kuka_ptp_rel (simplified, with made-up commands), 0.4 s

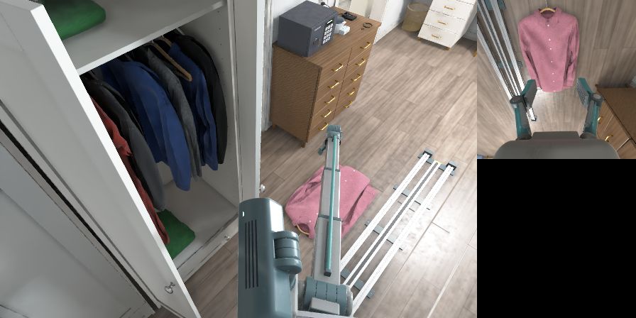R joints 7 82 275 228 -1 -81 30, 1001 -121 650, 2 -1 -100, 60 80 0, 71. Torso joints 516. Base. Camera -304 210 2150, 63 11 -77, 13 -99 -3

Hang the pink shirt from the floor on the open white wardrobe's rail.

PTP_REL {A1 -0.97, A2 -5.61, A3 -15.8, A4 -14.5, A5 -0.56, A6 6.40, A7 1.18}
GRIP(54.6)
